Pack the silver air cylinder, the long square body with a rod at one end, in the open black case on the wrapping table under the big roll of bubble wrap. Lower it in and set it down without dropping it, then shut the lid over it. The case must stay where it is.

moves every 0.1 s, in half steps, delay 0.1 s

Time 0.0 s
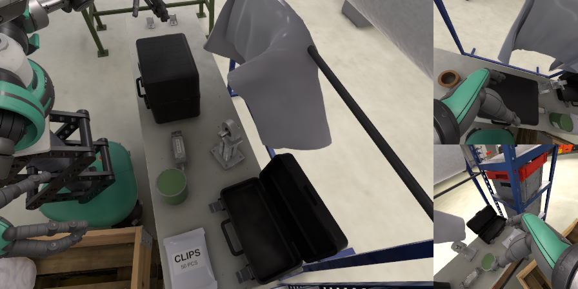C559 R439596280552563557570506429096t515488623i521606624m504606625r487607622l472604602e359641264 L450611444522566428429461442096t515512623i521394624m504394625r487393622l472396602e365626498

hold
R508502497501500497500t500506501i500494501m500494500r500494500l500496502
R521508496501500494500t500511501i500489501m500488500r500488500l500491504
R544520491501500487500t500511501i500488501m500488500r500488500
R568534488500498481500i500496500m500499500r500494500l500496502
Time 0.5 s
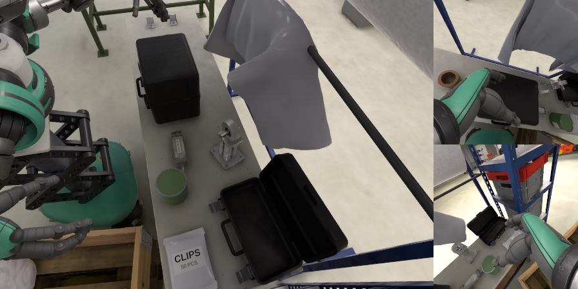C559 R442597280554561558571504429085t515497624i521596626m504597625r488597622l472598605e359642264 L450611444522566428429461442096t515512623i521394624m504394625r487393622l472396602e365626498

R582548491499498479500t500510501i500496500m500498500r500495500l501496502
R586558498498498478500t500502500i500499500m500497500r500498500l501496502
R584566506495498477500t500502500i500496500m500495500r500497500
R580572513493498478500t500498500i500501500m500499500e488536522
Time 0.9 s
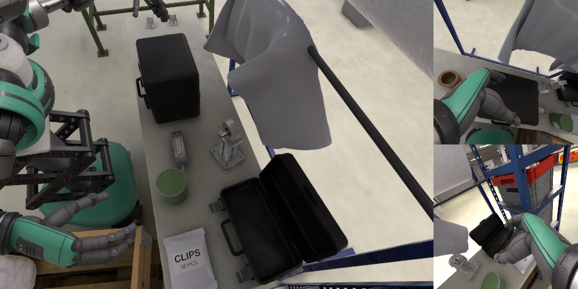C559 R462610279562552559572491431073t515504625i521591626m504592625r488591622l473592608e358652269 L450611444522566428429461442096t515512623i521394624m504394625r487393622l472396602e365626498

R573576522492496479500t500511500i500494500m500498500e488530522
R567578531488496481500t500501500i500499500m500497500
R560578542487498482500t500505500i500497500
R553580554483498485500t500495500i500501500
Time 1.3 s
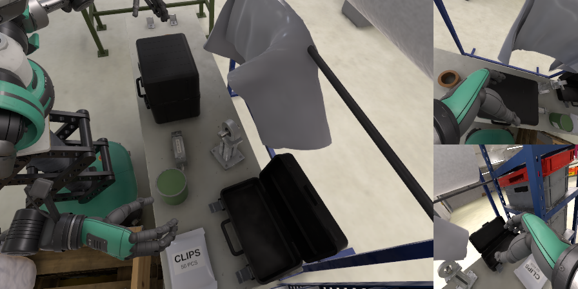C559 R477626285567548557572476435066t515508625i521588626m504590625r488590622l473592608e357658273 L450611444522566428429461442096t515512623i521394624m504394625r487393622l472396602e365626498

R547578563483498487500
R541574569479496490500t500496499
R534570576477496493500
R528566582473496496500
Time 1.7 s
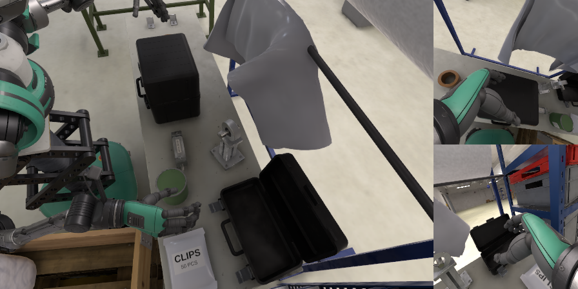C559 R487643300570550551571461442069t515504624i521589626m504589625r488590622l473592608e359664278 L450611444522566428429461442096t515512623i521394624m504394625r487393622l472396602e365626498

R522560588470496498500
R516556589468496501500
R510552591467496504500e530526521
R505546589467494507500
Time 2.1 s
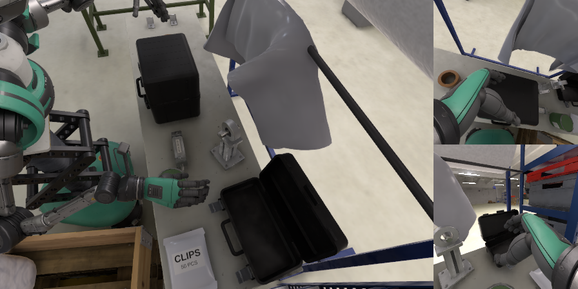C559 R490654316569559542572450453070t515504624i521589626m504589625r488590622l473592608e363671283 L450611444522566428429461442096t515512623i521394624m504394625r487393622l472396602e365626498

R498540587463494509500
R493532583464494511500
R488526574467492511500
R485524569465492513500
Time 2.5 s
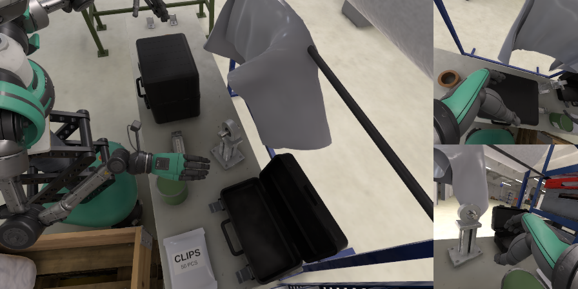C559 R489664336562574526578444473070t515504624i521589626m504589625r488590622l473592608e374674286 L450611444522566428429461442096t515512623i521394624m504394625r487393622l472396602e366626498

R480522565466492514500
R475518561468490513500e552488493
R470514554468488513500e552484493
R468512551467488516500e552488500
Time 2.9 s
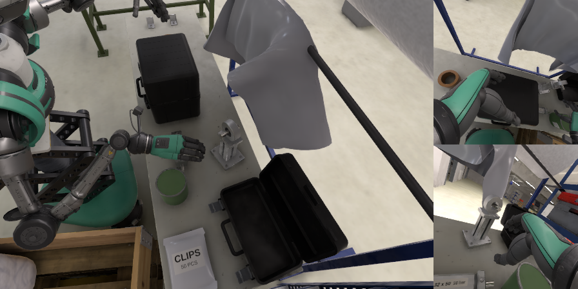C559 R483668349553584509585448492070t515504624i521589626m504589625r488590622l473592608e385672285 L450611444522566428429461442096t515512623i521394624m504394625r487393622l472396602e366626498

R466510547470488517500e550490508
R465510541470488517500
R463508535469486515500
R463506531471486514500
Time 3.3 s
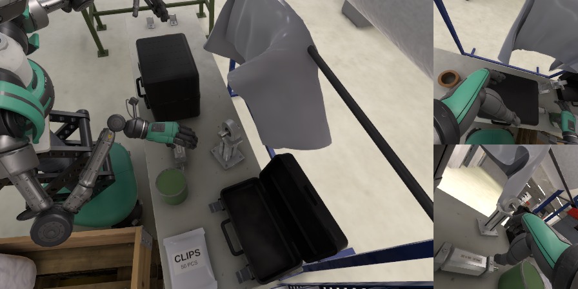C559 R476671356544590495590456509070t515504624i521589626m504589625r488590622l473592608e393671287 L450611444522566428429461442096t515512623i521394624m504394625r487393622l472396602e365626498

R469504522477488512500
R478502514486492509500
R488500507493496504500
hold
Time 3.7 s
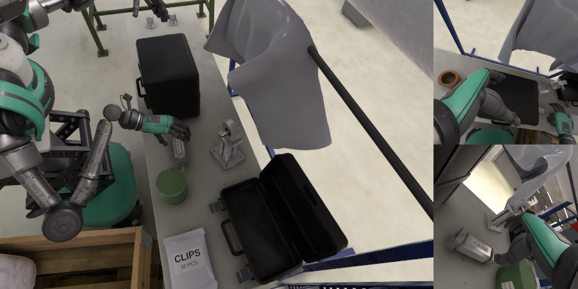C559 R470671360539591484591465522070t515504624i521589626m504589625r488590622l473592608e399670290 L450611444522566428429461442096t515512623i521394624m504394625r487393622l472396602e365626498

hold
R500504500t500502500i500501500l500498501
R500518507t500506500i500496500m500495500r500495500l500493501
R501536513t500506500i500497500
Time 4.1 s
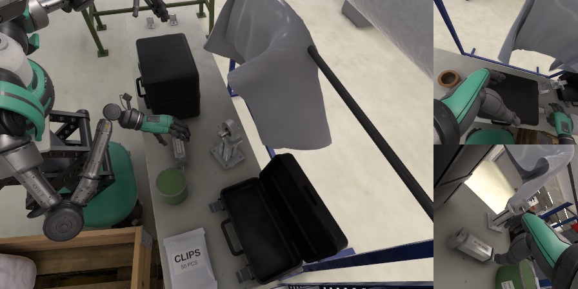C559 R470673361538591484591465522067t515506624i521588626m504588625r488589622l473589609e399671290 L450611444522566428429461442096t515512623i521394624m504394625r487393622l472396602e365626498

R503560519t500505500i500496500m500495500r500495500
R501576521i500496500m500497500r500497500e483512504
R500574514t500505500i500498500m500499500e483508499
R499560506t500502500m500498500r500498500l500498500
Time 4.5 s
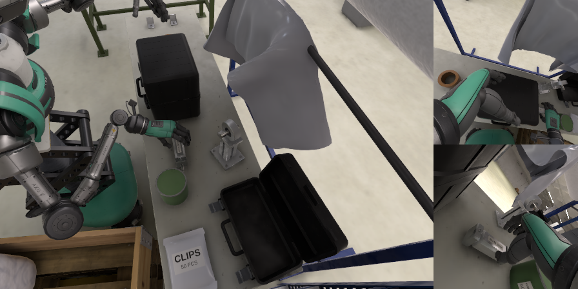C559 R470686365538591484591466522057t515511624i521583626m504583625r488584622l473585609e396673291 L450611444522566428429461442096t515512623i521394624m504394625r487393622l472396602e365626498

R499540503t500506500i500494500m500493500r500493500l500493500
R500526500t500510500i500489500m500488500r500488500l500488500
R500512500t500503501i500488500m500488500r500488500l500489500
R500506500i500498500m500500499r500499500l500497500
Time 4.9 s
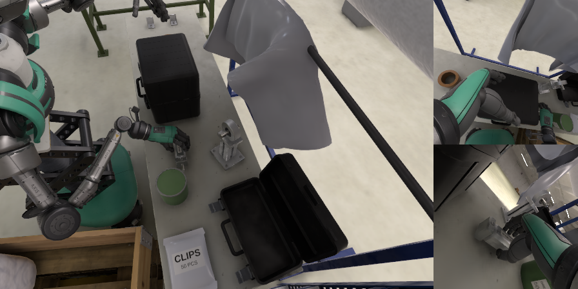C559 R470693365539591484591465522044t515516625i521574626m504575626r487577622l473573609e393674291 L450611444522566428429461442096t515512623i521394624m504394625r487393622l472396602e366626498

Rt501513498i500497499m500498498r500497499
R499506498t502527494i500492498m500496498r500496499
Rt503532491i500487496m500492498
Rt502529492i499486497r501494499
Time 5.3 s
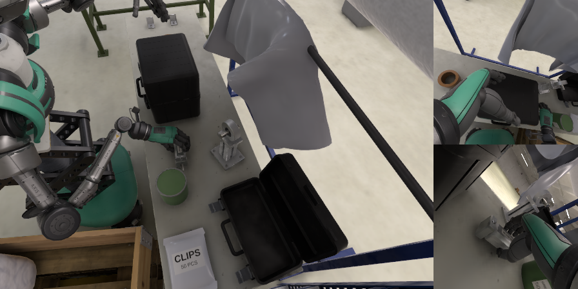C559 R470694365538591484591465522041t515519624i521575625m504576625r487578622l473574609e393674291 L450611444522566428429461442096t515512623i521394624m504394625r487393622l472396602e366626498

Rt502530491i499482496m501487497l500496500
hold
R500500500
R501488497500498500500
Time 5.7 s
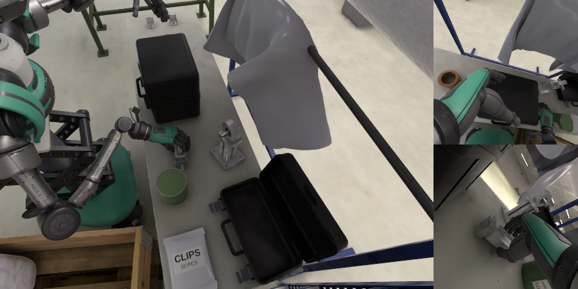C559 R470694365538591484591465522041t516519624i521575625m504576625r488578622l473570609e393674291 L450611444522566428429461442096t515512623i521394624m504394625r487393622l472396602e366626498

R504472495
R511440488500498500500t500531491m500490498
R517414482500498500500
R523402473500496500500e535470485
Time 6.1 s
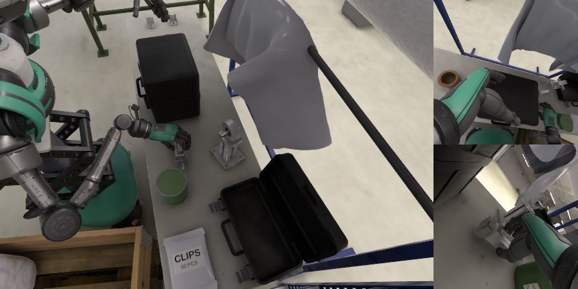C559 R473684363538591485591466523041t517518624i521573625m504574625r488576622l473570609e397671290 L450611444522566428429461442096t515512623i521394624m504394625r487393622l472396602e366626498

R532406465502494499500e534464479
R544420451e525462472
R554436440500496500500
R563454432499496498500
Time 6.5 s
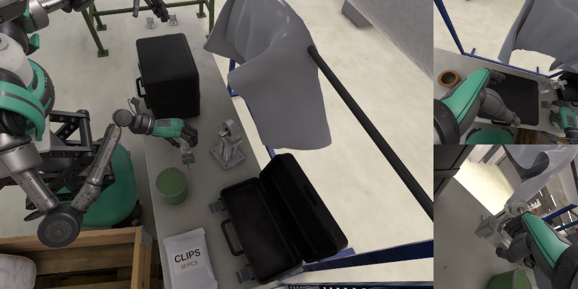C559 R482667353538591486590466527041t517518624i521573625m504574625r488576622l473570609e402664284 L450611444522566428429461442096t515512623i521394624m504394625r487393622l472396602e366626498

R567470427499496498500t498532491i500484497r500495499
R568484424500496500500
R569488423500496500500
R569492423499496498500
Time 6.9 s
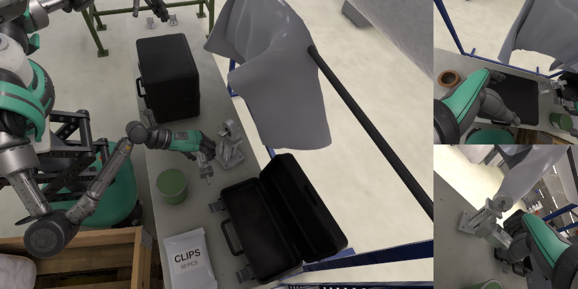C559 R495663339538592487590467529041t516518625i521573626m504574625r487576622l473570609e401659279 L450611444522566428429461442096t515512623i521394624m504394625r487393622l472396602e366626498

R569492423501496497500
R568494424501496497500
R568492424499496498500
R569494423499496498500t499532491i500486497m500492498r501496499
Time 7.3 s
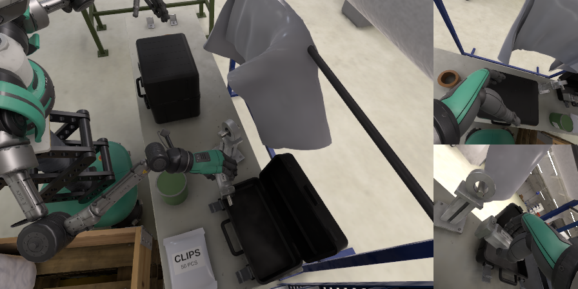C559 R513663320539591489588466533041t515518625i521573626m504574625r487576622l473570609e403653276 L450611444522566428429461442096t515512623i521394624m504394625r487393622l472396602e366626498

R571498424500496500500
R568510428500496500500
R569522433499496498500
R565538442
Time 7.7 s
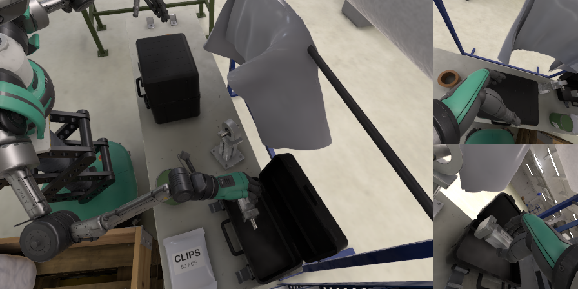C559 R528665304539591490587466536041t515518625i521573626m504574625r488576621l473570609e410648277 L450611444522566428429461442096t515512623i521394624m504394625r487393622l472396602e366626498

R557546455
R538540471
R524526485
R510510496
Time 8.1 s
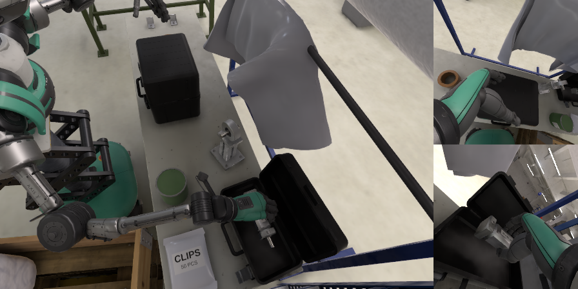C559 R538673297540591490587466536041t515518625i521573626m504574625r488576621l473570609e415649281 L450611444522566428429461442096t515512623i521394624m504394625r487393622l472396602e366626498

hold
hold
R498496501
R498498501
